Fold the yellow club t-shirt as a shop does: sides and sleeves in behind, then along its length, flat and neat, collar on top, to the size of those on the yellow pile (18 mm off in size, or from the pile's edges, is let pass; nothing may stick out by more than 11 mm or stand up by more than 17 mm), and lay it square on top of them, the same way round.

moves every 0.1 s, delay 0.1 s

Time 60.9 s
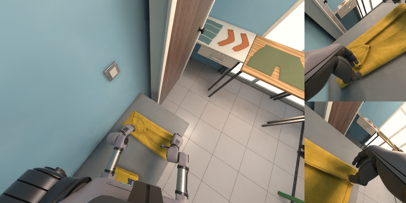C569 R543727253503600504556495583032t515523624i523571625m505570626r487570622l467571610e526642157 L455726269501600492441494419026t515473624i522432625m505432625r488434622l468432609e434642183

L509503517505499496500t500497500i500505500m500505500r500505500l501505500
L508504516504499497500t500497500i500505500m500505500r500505500l501505500
L507506514i500505500m500505500
L506508513t500497500i500504500m500504500
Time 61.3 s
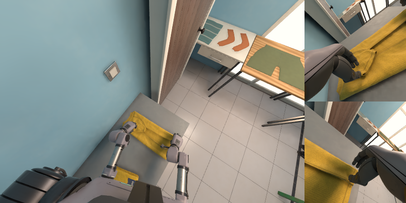C569 R543727253503600504556495583032t515523624i523571625m505570626r487570622l467571610e526642157 L459727276505600497442501418016t515470624i522438625m505438625r488440622l469438609e434644186

L504510509t500497500
L502510504t500496500
L501510501t500494498i500504499m500502499
L500509500t499500500i500501500m500501500
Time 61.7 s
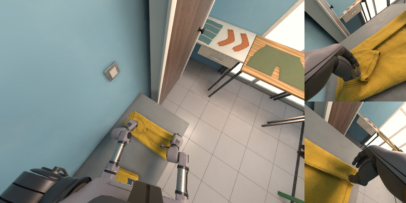C569 R543727253503600504556495583032t515523624i523571625m505570626r487570622l467571610e526642157 L461731280505600498442501418008t515465624i521442625m505442625r488441622l469440609e436646192

L500508500t500499500i500501500
L500507500t500496499i500502499m500501499
L500504499t501496499i500501499m500500499
L499501498t500501500i500498500m500498500r500499500l500499500
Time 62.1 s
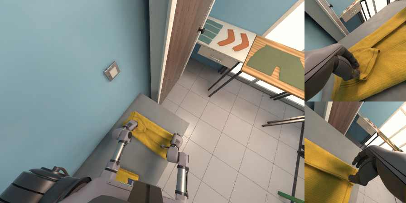C569 R543727253503600504556495583032t515523624i523571625m505570626r487570622l467571610e526642157 L461735280506600498442501418003t515462623i521445625m505443624r488441622l469440609e436646193

L498500498t500508501i501493501m500494501r500496500l499496500
L498500498t500506502i500495501m500496501r500497500l499497500
L499500498t500507501i501494500m500495500r500495500l499495500
L499500497t500503500i500497500m500498500r500498500l500498500
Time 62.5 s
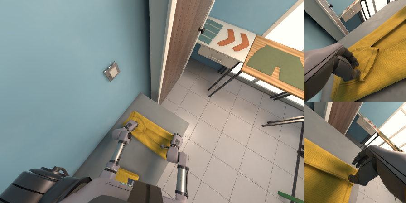C569 R543727253503600504556495583032t515523624i523571625m505570626r487570622l467571610e526642157 L460735279505600498442501418013t515467624i522439625m505439625r488438622l469437609e435646192

L499500497t500505500i500495500m500495500r500496500l499496500
L498500498t500502500i500499500m500499500r500499500l500499500
L498499498t500504500i500496500m500496500r500496500l499496500
L499499498499500500500t500502500i500498500m500498500r500498500l500498500
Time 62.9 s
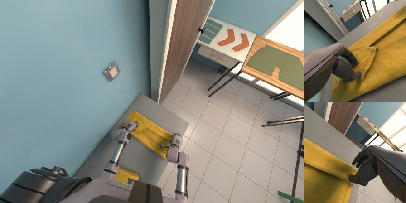C569 R544727253503600504556495583032t515523624i523571625m505570626r487570622l467571610e526642157 L460735278505600498442501418021t515471624i522435625m505435625r488435622l468434609e435646192

L499500498t500505500i500495500m500495500r500495500l499495500
L499500498t500502500i500498500m500498500r500498500l500499500
L498500498t500505500i500496500m500496500r500496500l499496500
L499500498t500502500i500498500m500498500r500498500l500499500
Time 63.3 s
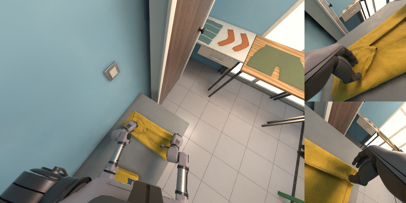C569 R543727253503600504556495583032t515523624i523571625m505570626r487570622l467571610e526642157 L459734277505600497442501418028t515475624i522431625m505431625r487431622l467430610e434645191

L499500498t500505500i500495500m500495500r500495500l499495500
L499500497t500502500i500498500m500498500r500498500l500498500
L498500497500500501500t500505500i500496500m500496500r500496500l499496500
Lt500502500i500499500m500499500r500499500l500499500
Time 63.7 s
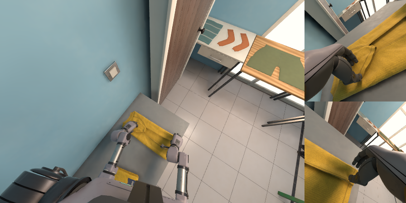C569 R543727253503600504556495583032t515523624i523571625m505570626r487570622l467571610e526642157 L459734276505600497442501418036t515479624i523427625m505427625r487427622l466426610e434645190

L499500498t500505500i500495500m500495500r500496500l499496500
L499499498t500506500i501494500m500494500r499494500l499494500
L500494497
L501488497
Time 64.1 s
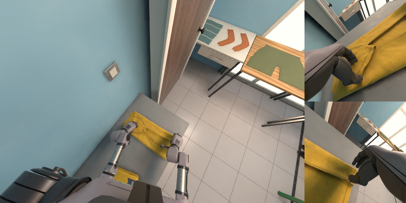C569 R543727253503600504556495583032t515523624i523571625m505570626r487570622l467571610e526642157 L458734275505600497442500418046t515483624i523423625m505422625r487423622l466422610e434645189

L502486497
L501485497
L501485497
L502485498
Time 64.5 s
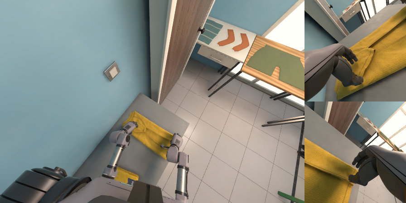C569 R543727253503600504556495583032t515523624i523571625m505570626r487570622l467571610e526642157 L459728273504600497442500418051t515486624i523420625m505420625r486420622l465419610e435643185

L502486497499500500500
L502487497
L501491498
hold
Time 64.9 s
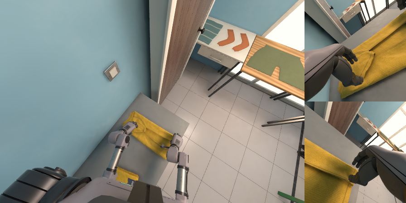C569 R543727253503600504556495583032t515523624i523571625m505570626r487570622l467571610e526642157 L459722272504600497442500418051t515486624i523420625m505420625r486420622l465419610e436641182

hold
hold
R502495500m500501500r500501500l500501500 L498496501i500501500m500501500r500501500l500501500
R504489500500501500500t500499500i500501500m500502500r500502500l500502500 L497491502t500498500r500502500
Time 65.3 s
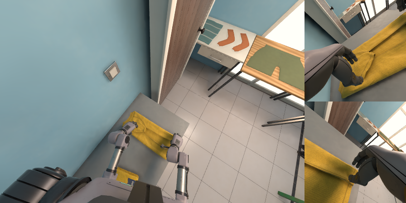C569 R544727253503600504556495583032t515523624i523571625m505570626r487570622l467571610e526642157 L459721272504600496442500418051t515486624i523420625m505420625r486420622l465419610e436641182

R505484500 L496488503t500496500l500502500
R506482500499501499500t500498500i500501500 L495486504t501489499i500505500m500502500r500503500l501503500
R507480500499501499500t500498500i500501500m500501500r500501500l500501500 L494483504t500498500i500503500m500503500l500502500
R507478501500502499500i500501500 L494482504t500492499i500505500r500503500l501503500
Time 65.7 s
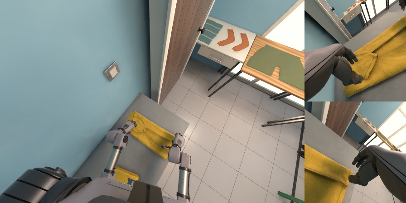C569 R546720253504600503557495582035t515522624i523572625m505572626r487572622l467573610e526641155 L457716274504600496442500418043t515480624i523423625m505421625r486422622l465422610e434641181

R507479501500502499500t500498500i500502500m500502500r500502500l500502500 L494484504t499502501i500501500m500501500l500501500
R506481500499501499500r500501500 L494485504r500502500l500502500
R505483500499501499500r500501500 L495486504t500497500i500503500m500502500
R504487500t500499500i500501500r500501500 L497489502t500501500i500501500
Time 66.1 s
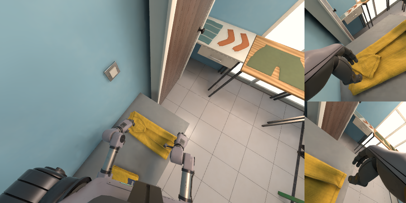C569 R549710253505600503559495581039t515520624i523574625m505574626r487574622l466574610e526639153 L455708276504600496442500418040t515480624i523426625m505424625r487425622l466424610e430641181

R503492500 L498494501m500502500
Li500499500
R500500500
hold
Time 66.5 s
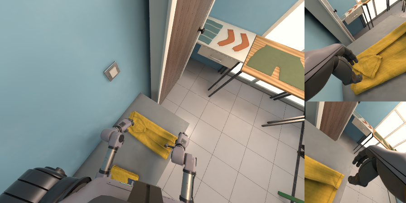C569 R550708253506600502559495581040t515520624i523574625m505574626r487575622l466575610e527639152 L454707276504600496442500418039t515480624i523426625m505425625r487425622l466424610e429641181

hold
B500498504
B499494512
L501500500 B498489521
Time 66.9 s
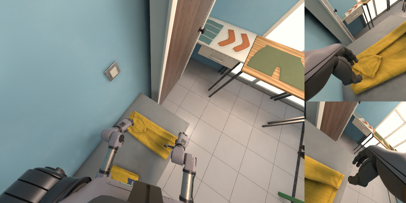C569 R550708254506600503558495581040t515520624i523574625m505574626r487575622l466575610e528639152 L454707275504600496443500418040t515481624i523426625m505425625r487425622l466424610e430641180

B498485529
B498481536
B498477544
B497474552
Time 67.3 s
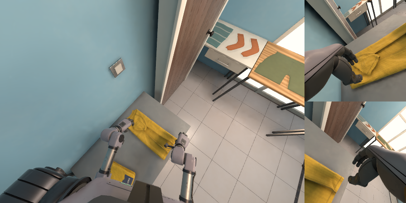C568 R548709261505600503553495585040t515520624i523574625m505574626r487575622l466575610e532641158 L451708277505600497448500414040t515481624i523426625m505425625r487425622l466424610e433642180

B497471558
B497467565
B497464570
B496462574
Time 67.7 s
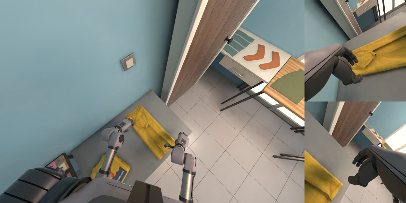C569 R553710254506600503554495584040t515520624i523574625m505574626r487575622l466575610e535641152 L456709271505600497447500415040t515481624i523426625m505425625r487425622l466424610e436643175

B496460578
B497459580
B497457583
B497457583
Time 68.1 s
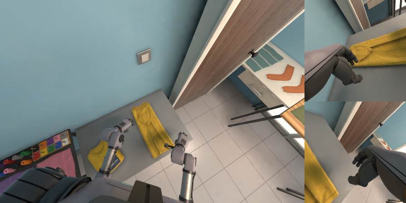C569 R551709255506600503555495583040t515520624i523574625m505574626r487575622l466575610e529640153 L455708274505600496446500416040t515481624i523426625m505425625r487425622l466424610e431641181

B497458583
B497458582
B497458583
B496460578
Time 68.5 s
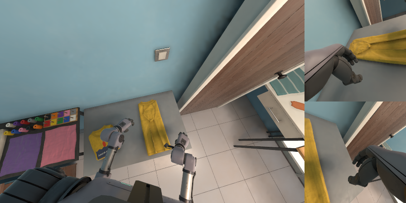C569 R551711253506600503555495583040t515520624i523574625m505574626r487575622l466575610e533642152 L455710271505600497446500416040t515481624i523426625m505425625r487425622l466424610e434643176

B496461577
B497463573
B497466566
B497468561
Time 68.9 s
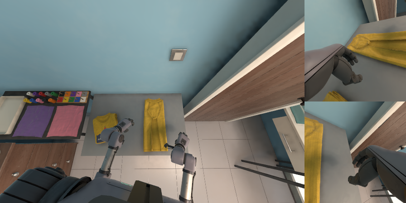C569 R548708254506600503554495584040t515520624i523574625m505574626r487575622l466575610e532639152 L452706270505600497448500415040t515481624i523426625m505425625r487425622l466424610e433640174

B497472555
B498476548
B498480540
B498483532
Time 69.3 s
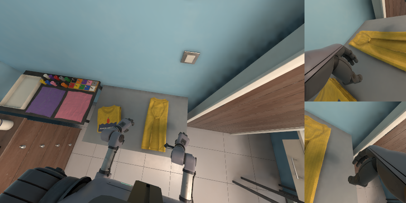C569 R553710252506600503557495582040t515520624i523574625m505574626r487575622l466575610e530642151 L457709273505600497444500417040t515481624i523426625m505425625r487425622l466424610e433643179

B498487525
B499492517
B499496508
hold
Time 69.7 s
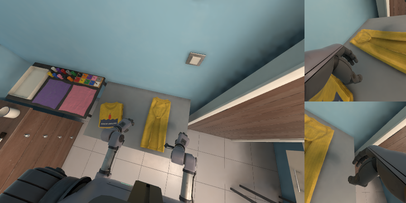C569 R548711251506600502558495581040t515520624i523574625m505574626r487575622l466575610e526642150 L452709273505600496443500418040t515481624i523426625m505425625r487425622l466424610e428643178

hold
hold
hold
hold
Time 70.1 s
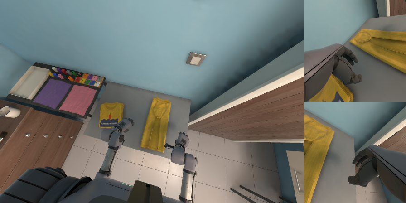C569 R548711251506600503558495581040t515520624i523574625m505574626r487575622l466575610e526642150 L452709273504600496443500418040t515481624i523426625m505425625r487425622l466424610e428643178

R502501500
R504501500501502499500
R506502500501503498500
R507502500501503497500
R509503500502504496500
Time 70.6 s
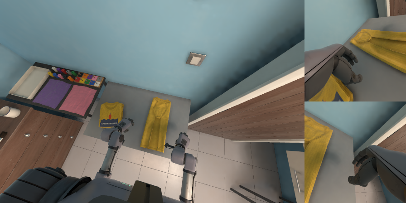C569 R549711251507600503560493580040t515520624i523574625m505574626r487575622l466575610e526642150 L452709273505600496443500418040t515481624i523426625m505425625r487425622l466424610e428643178

R512503500503505496500
R514503500504505495500
R516503501505506494500
R517503501505506494500
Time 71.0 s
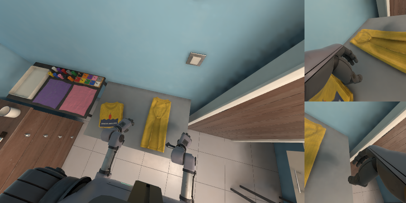C569 R555712251513599507564486575040t515520624i523574625m505574626r487575622l466575610e526642151 L452709273505600496443500418040t515481624i523426625m505425625r487425622l466424610e428643178

R518502502506506494500
R520501502507506493500
R520500502508505492500
R520499502509505492500
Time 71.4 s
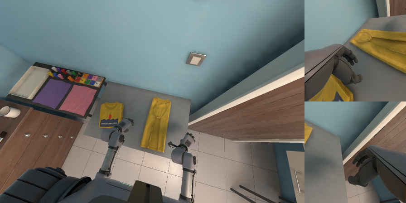C569 R564713253525596515569472566040t515520624i523574625m505574626r487575622l466575610e527643152 L452709273505600496443500418040t515481624i523426625m505425625r487425622l466424610e428643178

R520497503510504492500
R519496505511502492500
R518495506512501492500
R517494507512499493500
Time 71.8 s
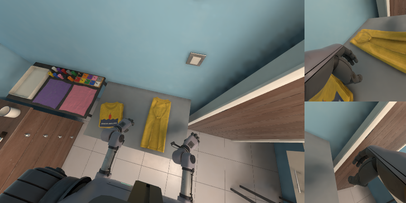C569 R572712254535590526568456559040t515520624i523574625m505574626r487575622l466575610e528643152 L452709273505600496443500418040t515481624i523426625m505425625r487425622l466424610e428643178

R515493507512497494500
R513492508512496494500
R510493509512494495500
R506493510511492497500
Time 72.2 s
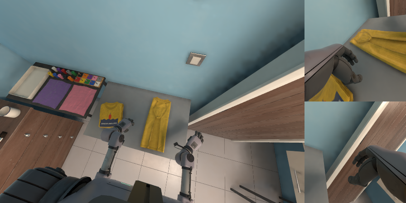C569 R579709258542580543561441552040t515520624i523574625m505574626r487575622l466575610e529644153 L452709273505600496443500418040t515481624i523426625m505425625r487425622l466424610e428643178

R504494509510491498500
R502495510509490499500
R498496510507488501500
R496497509505487502500
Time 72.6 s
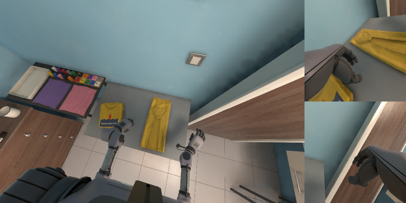C569 R580706263535571561551431550040t515520624i523574625m505574626r487575622l466575610e530645155 L452709273504600496443500418040t515481624i523426625m505425625r487425622l466424610e428643178

R495499508503488503500
R493500508501488504500
R493500508500489504500
R493498508499490504500
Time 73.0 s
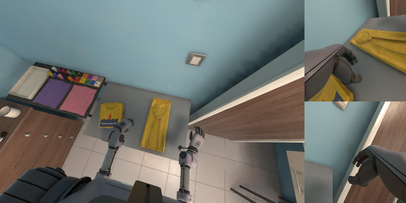C569 R577705267519570569545431557040t515520624i523574625m505574626r487575622l466575610e531646157 L452709273504600496443500418040t515481624i523426625m505425625r487425622l466424610e428643178

R492496508499491503500
R492493509500491503500
R491490511501492502500
R490486514501492501500
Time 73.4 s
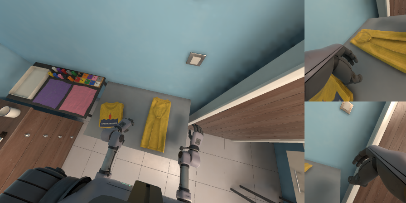C569 R573703271507571570540434564040t515520624i523574625m505574626r487575622l466575610e531647159 L452709273504600496443500418040t515481624i523426625m505425625r487425622l466424610e428643178

R487483517502491501500
R485480518503490500500
R483479519503489499500
R479477520503488499500
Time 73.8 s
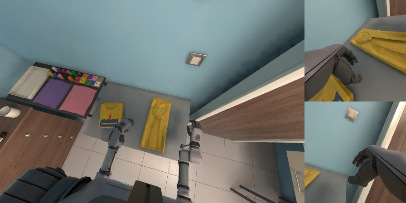C569 R567696278497570572531432567040t515520624i523574625m505574626r487575622l466575610e532648162 L452709273504600496443500418040t515481624i523426625m505425625r487425622l466424610e428643178

R475477520503487499500
R472477519503485498500
R469479517502484497500
R468482515501483497500
